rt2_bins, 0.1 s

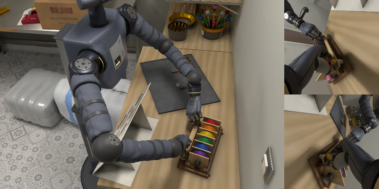R 480 -178 74, 42 15 -90, -34 94 0, 9, tips 14 28 124, 16 62 125, 6 44 71, -10 40 63, -21 39 57. L 502 21 74, 43 -8 -90, 20 98 1, 8, tips 15 -31 124, 15 -65 125, 6 -44 69, -10 -40 61, -21 -40 55. Base. Camera 569 -931 1170, -25 67 -69, 95 31 -4

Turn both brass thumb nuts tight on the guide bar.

0 128 129 128 128 128 107 255 128 128 128 128 128 128 128 128 128 128 128 128 128 128 128 128 128 128 127 127 100 255 128 128 128 128 128 128 128 128 127 128 128 126 128 128 128 128 128 128
